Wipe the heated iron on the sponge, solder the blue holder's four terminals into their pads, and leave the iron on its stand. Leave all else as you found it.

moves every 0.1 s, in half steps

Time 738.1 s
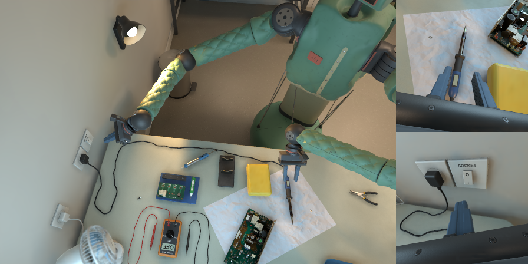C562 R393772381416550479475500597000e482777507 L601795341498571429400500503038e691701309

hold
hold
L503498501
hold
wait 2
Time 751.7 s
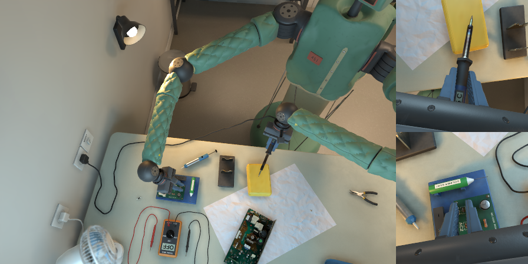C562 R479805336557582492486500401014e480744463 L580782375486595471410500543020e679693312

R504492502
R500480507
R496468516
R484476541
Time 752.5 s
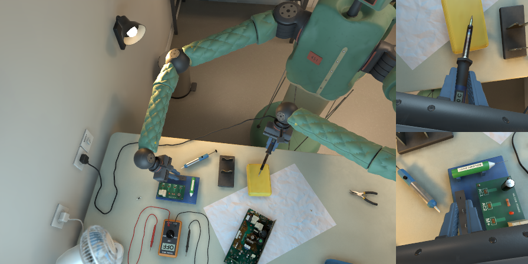C562 R474803349557582492486500401014e476744476 L580782375486595471410500543020e679693312

hold
R503496501
hold
hold
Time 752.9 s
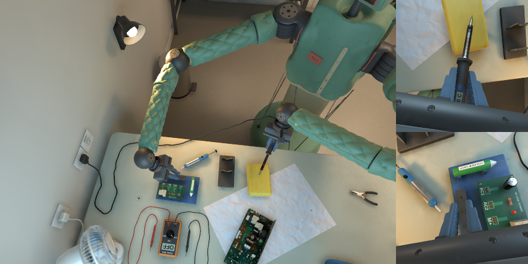C562 R474803349557582492486500401014e476744476 L580782375486595471410500543020e679693312

hold
R503502501
R503510501
R503512501
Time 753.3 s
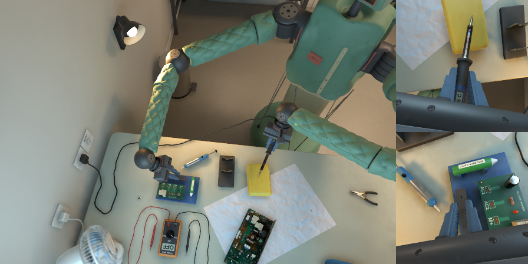C562 R474805349557582492486500401014e476745476 L580782375486595471410500543020e679693312

R501510502
hold
R503498501
R503496501500498500486
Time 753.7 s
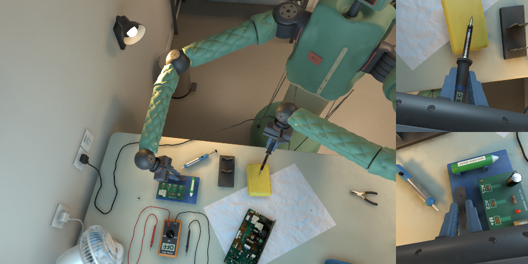C562 R474807349557582492486500401014e476745476 L580782375486595471410500543020e679693312

R503496501
hold
hold
hold
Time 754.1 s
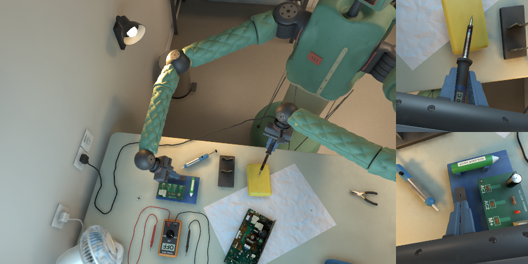C562 R474807349557582492487500401000e476745476 L580782375486595471410500543020e679693312

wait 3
R503484501
R502472499
R500470484
R499476466
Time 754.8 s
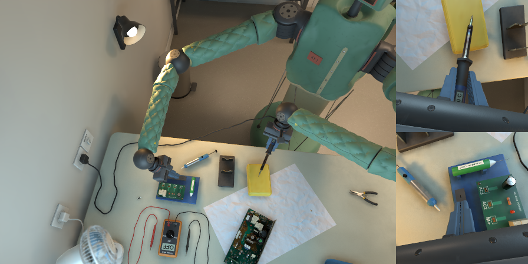C562 R474803348557582492487500401000e476744475 L580782375486595471410500543020e679693312

R498486453
R496496449
R498502460
R499504478
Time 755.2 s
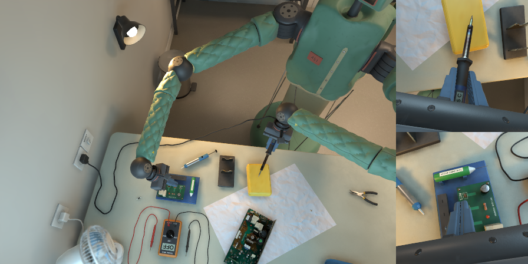C562 R473802338557582493487500401000e480744463 L580782375486595472410500543020e679693312

R500502493 L502496503
hold
hold
hold
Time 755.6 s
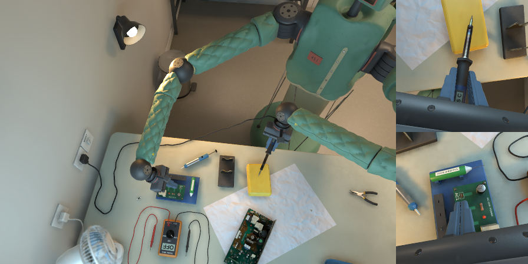C562 R472803337557582492487500401000e481744462 L580782375486595471410500543020e679693312

hold
hold
R503498501
R503500501
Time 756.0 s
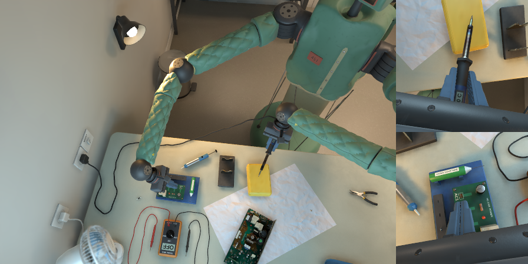C562 R472803337557582492487500401000e481744462 L580782375486595471410500543020e679693312

R503502501
R504502500
R504502500
R504504500
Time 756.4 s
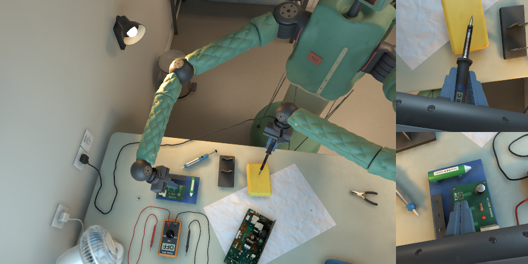C562 R472804337557582492487500401000e481744461 L580782375486595471410500543020e679693312

R504502500500502500500
hold
hold
R503498501500500500514
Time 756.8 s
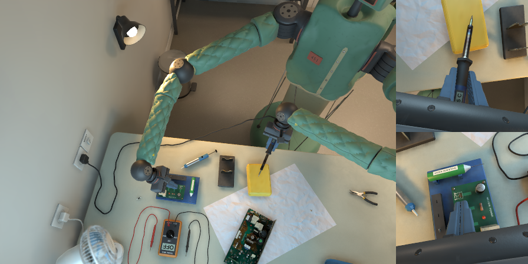C562 R472804337557582492486500401000e481745461 L580782375486595471410500543020e679693312

hold
R503496501
R502492503
R501478509
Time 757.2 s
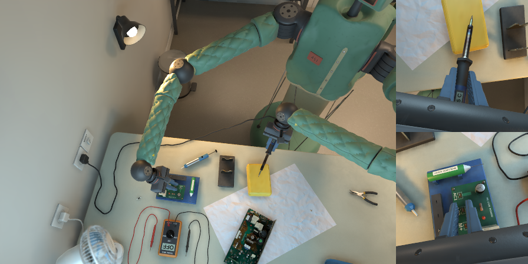C562 R472804337557582492486500401014e481745462 L580782375486595471410500543020e679693312

R496468516e500486496
R484476541
R476492562
R481510559
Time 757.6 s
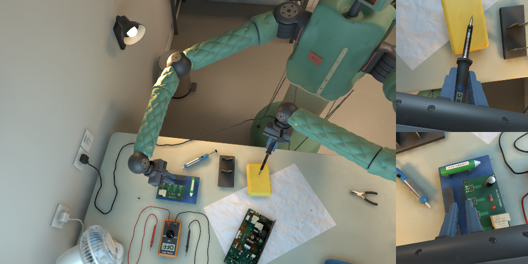C562 R469801345557582492486500401014e477742470 L580782375486595471410500543020e679693312

R490514543
R498510520
hold
hold
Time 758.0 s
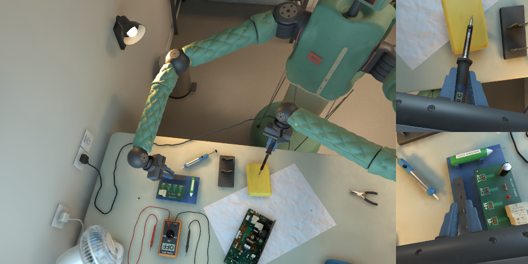C562 R468803350557582492486500401014e476743475 L580782375486595471410500543020e680693312

hold
hold
R502502503
R501508502
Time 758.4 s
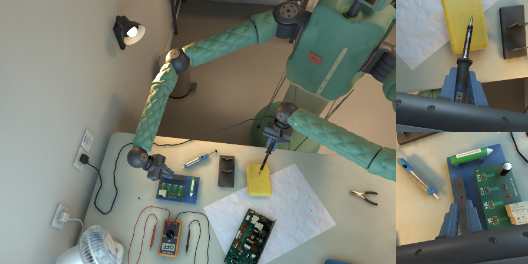C562 R467804350557582492486500401014e476743475 L580782375486595471410500543020e679693312

R503512501
R504510500
R503504501
R503498501
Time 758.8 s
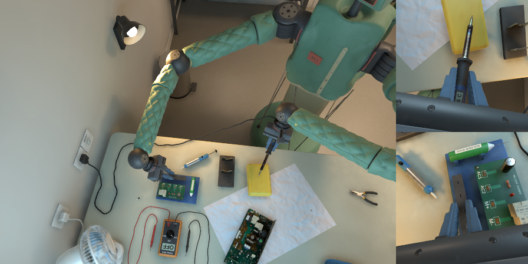C562 R467807350557582492486500401014e476745475 L580782375486595471410500543020e679693312

hold
R503496501501500502486
hold
hold
hold
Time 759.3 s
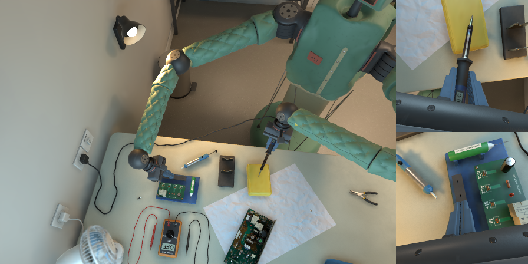C562 R467807350557582492486500401000e476744475 L580782375486595471410500543020e679693312

hold
hold
hold
hold
R503484501
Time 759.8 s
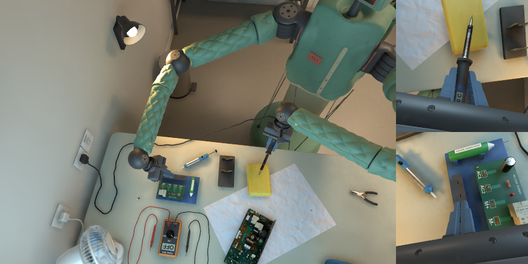C562 R467807350557582492486500401000e476744475 L580782375486595471410500543020e679693312

R502472499
R500470484
R498476469
R498486453
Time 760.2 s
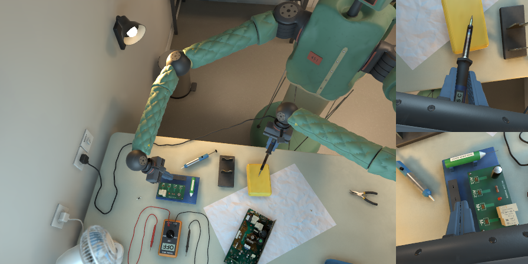C562 R467802345557582492486500401000e477743471 L580782375486595471410500543020e679693312

R495492447
R498502460
R499506478
R501504495
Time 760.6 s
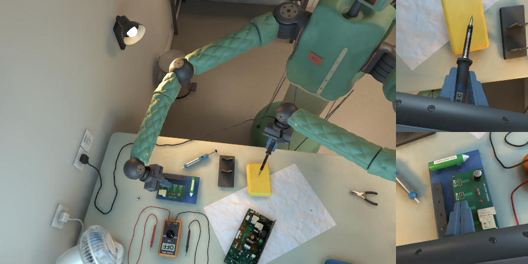C562 R465803338557582492486501401000e481743461 L580782375486595471410500543020e679693312

hold
R503496501
hold
hold
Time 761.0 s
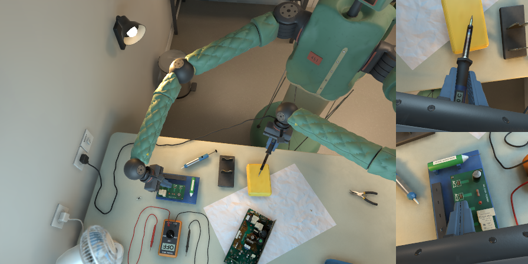C562 R466803338557582492486500401000e481743460 L580782375486595471410500543020e679693312

hold
R501500502
R503502501
R503504501
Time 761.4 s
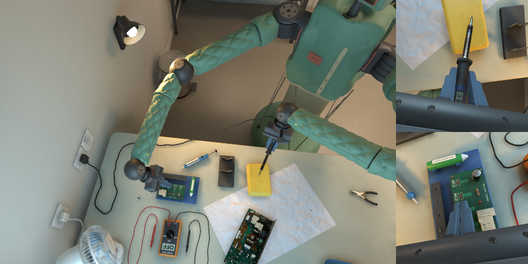C562 R466804338557582492486500401000e481743460 L580782375486595471410500543020e679693312

R503504501
hold
hold
hold
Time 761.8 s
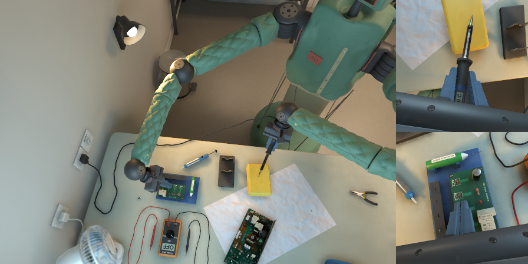C562 R466804338557582492486500401000e482744460 L580782375486595471410500543020e679693312

R503496501500500500514
hold
hold
R502492503
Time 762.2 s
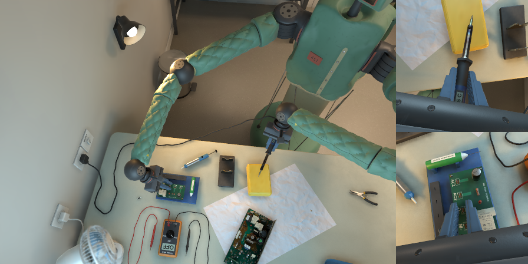C562 R466805338557582492486500401014e482744460 L580782375486595471410500543020e679693312

R500478507
R496466516
R484476541
R477496564
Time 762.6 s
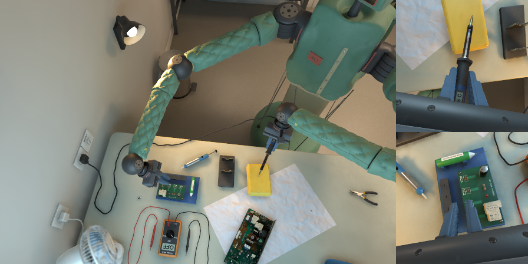C562 R463801344557582492486500401014e479742465 L580782375486595471410500543020e679693312

R481510559
R490514543
R499508519
hold
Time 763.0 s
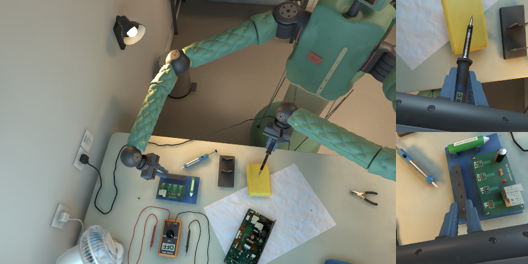C562 R460803351557582492486500401014e476743473 L580782375486595471410500543020e680693312

hold
hold
hold
R503502501
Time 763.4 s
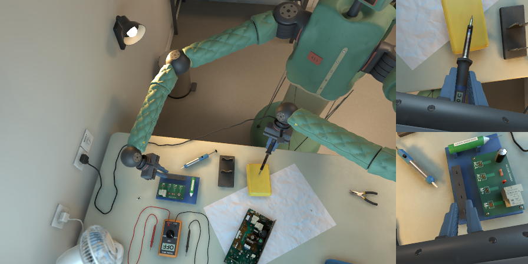C562 R460803351557582492486500401014e476743473 L580782375486595471410500543020e679693312

R503510501
R503512501
R503510501
R503504501
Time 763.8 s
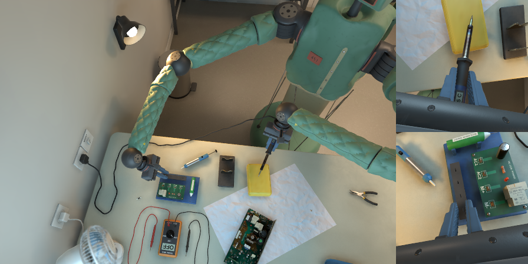C562 R460806351557582492486500401014e477745473 L580782375486595471410500543020e679693312

hold
R501496502498500501486
hold
hold
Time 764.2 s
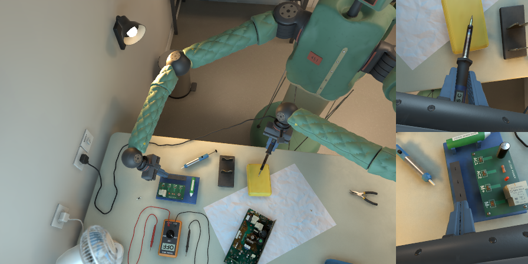C562 R460807351557582492486500401000e477745473 L580782375486595471410500543020e679693312

hold
hold
hold
hold
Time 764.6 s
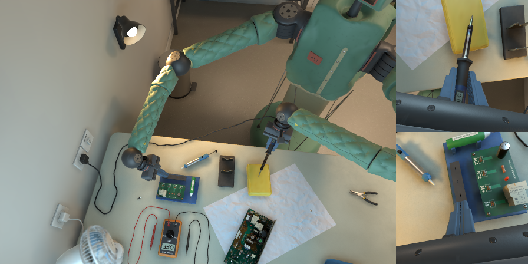C562 R460807351557582492486500401000e477745473 L580782375486595471410500543020e679693312

hold
R503484501
R502472499
R500470484e512490456
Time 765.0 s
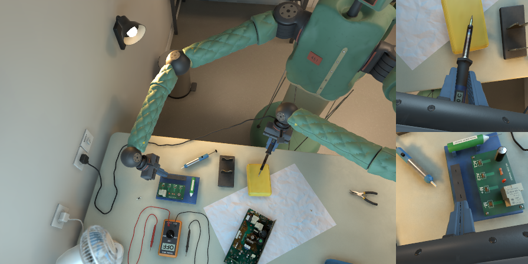C562 R460803351557582492486500401000e477744473 L580782375486595471410500543020e679693312

R499476466e521492432
R497484451e531498413
R496494449
R499504462
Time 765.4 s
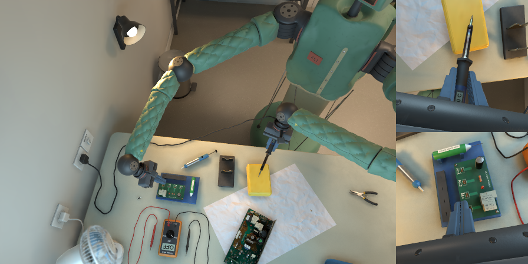C562 R459802340557582492486500401000e480742462 L580782375486595471410500543020e679693312

R500506479500500500500
R501504495
hold
hold
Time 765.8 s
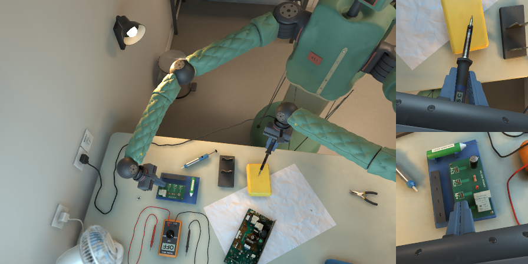C562 R458803339557582492486500401000e482742458 L580782375486595471410500543020e679693312

hold
hold
hold
R503496501
hold
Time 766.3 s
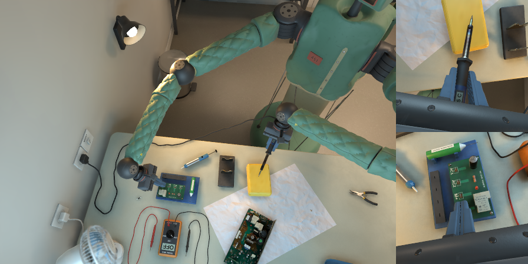C562 R459803339557582492486500401000e482742457 L580782375486595471410500543020e679693312

R504496500
hold
hold
hold
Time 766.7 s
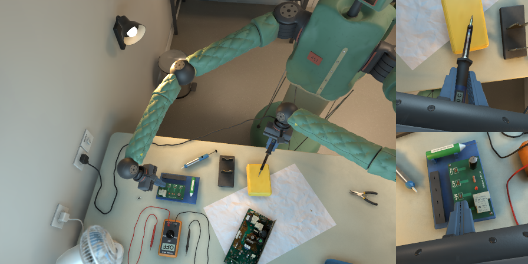C562 R459803338557582492486500401000e482742457 L580782375486595471410500543020e679693312

R503498501
R503502501
R503504501
R504504502
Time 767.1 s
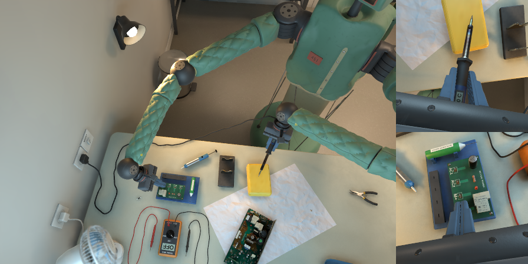C562 R459804338557582492486500401000e483742457 L580782375486595471410500543020e679693312

hold
hold
hold
R502500503
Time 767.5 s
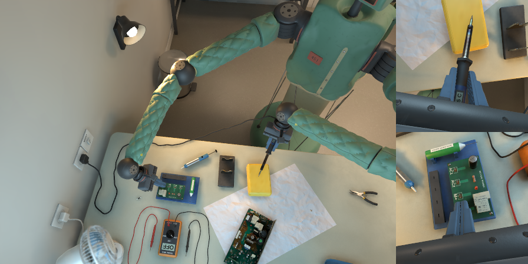C562 R459804338557582492486500401000e483743457 L580782375486595471410500543020e679693312

R502494503
hold
hold
R504496502
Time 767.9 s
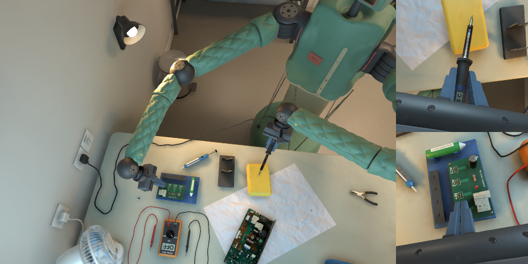C562 R458804339557582492486500401000e482742457 L580782375486595471410500543020e679693312

R504500502
R504502502
R503504501
hold
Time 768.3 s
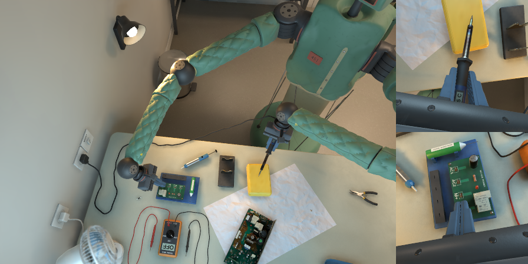C562 R458804339557582492486500401000e482743457 L580782375486595471410500543020e679693312

hold
hold
R503500501
R503494501
hold
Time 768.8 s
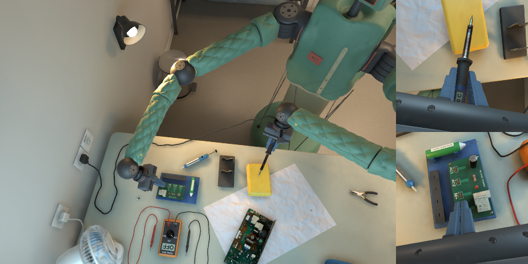C562 R458804339557582492486500401000e483743457 L580782375486595471410500543020e679693312

hold
R505496501
R505500501
R503502501
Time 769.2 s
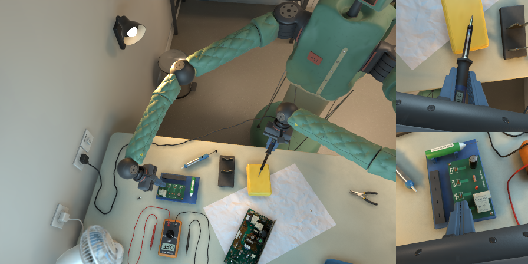C562 R459804339557582492486500401000e482743457 L580782375486595471410500543020e679693312

R503504501
hold
hold
hold
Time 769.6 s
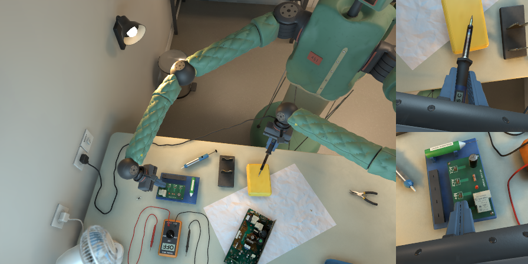C562 R459805339557582492486500401000e483743457 L580782375486595471410500543020e679693312

R503498501500500500514
R503496501
hold
R503492501
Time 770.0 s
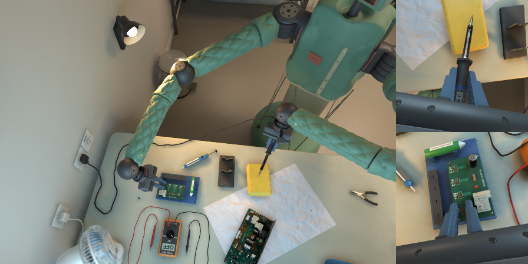C562 R459805338557582492487500401014e483743457 L580782375486595471410500543020e679693312

R504474502
R505452501
R521436500
R542430497
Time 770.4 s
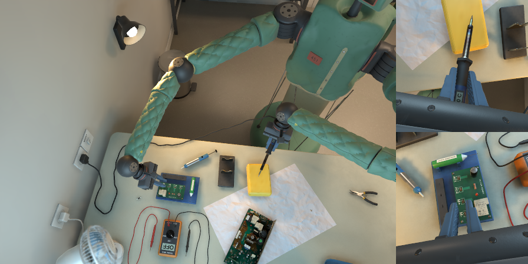C562 R461795338557582492486500401014e481740459 L580782375486595471410500543020e679693312

R569448492500502500500
R594472487499504498500
R606486488501504497500e501508502
R604486489501504497500
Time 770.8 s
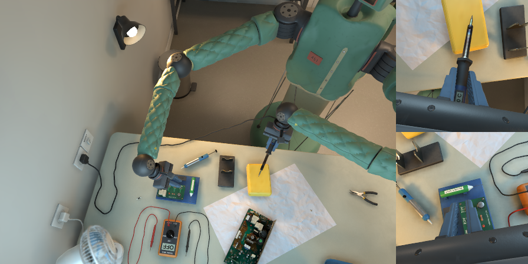C562 R481789336557581491484500401014e479738464 L580782375486595471410500543020e679693312

R607486489
R606488492498502497500
R604486493498504497500
R604488496500504496500
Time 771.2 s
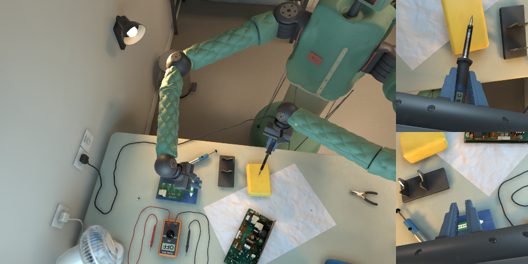C562 R503787334559580489481500402014e478740467 L580782375486595471410500543020e679693312

R606488496501504497500e507508484
R605490497499504498500e507508484
R606488499498504497500e507510484
R608490503
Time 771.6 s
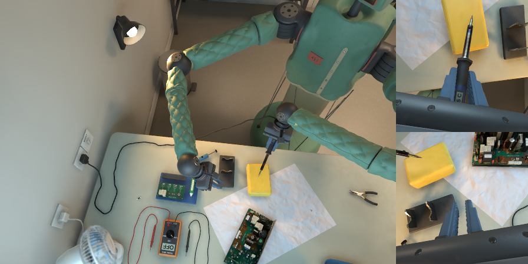C562 R526785333560579487479500402014e478740467 L580782375486595471410500543020e679693312

R606492504501504497500
R605494502501504497500
R608496503498504497500
R607496505498504497500
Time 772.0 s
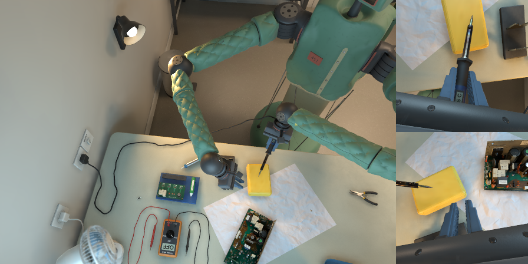C562 R549785333561578484476500403014e479742464 L580782375486595471410500543020e679693312

R605498506500504496500e514508471
R602502506501504497500e516510468
R583524503e519524468
R556548500499502498500e518536476
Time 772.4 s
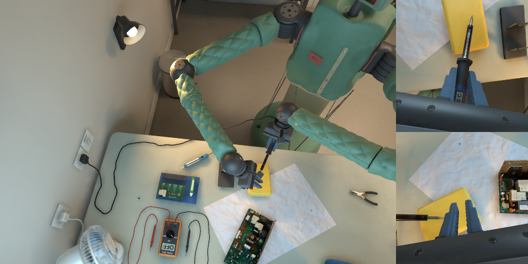C562 R568789334562577483473500404014e482743459 L581782375486595471410500543020e679693312

R532552500
R515540498
R507520500
hold
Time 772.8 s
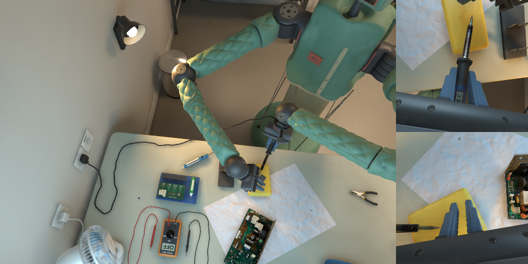C562 R571796334562576483473500404014e483748458 L580782375486595471410500543020e679693312

hold
hold
R498512501
R498526501 L502500499
R501526502 L504516495
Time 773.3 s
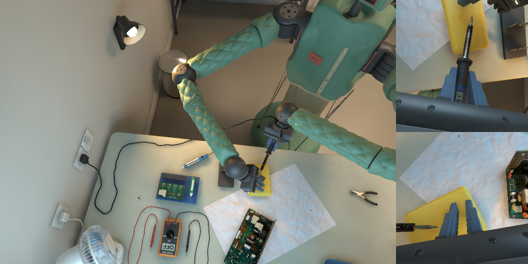C562 R571799334562576483473500404014e484750458 L580782375486595471410500543020e679693312

R501520502 L507532492
R501510502 L508532498
L509524508500500500500
L511512519
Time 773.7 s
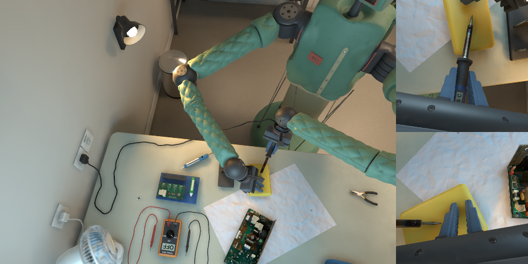C562 R570802334562576482473500404014e484751458 L582789374486595471410500543020e679697312

L512504525
L515500530
L515498530
L514498529
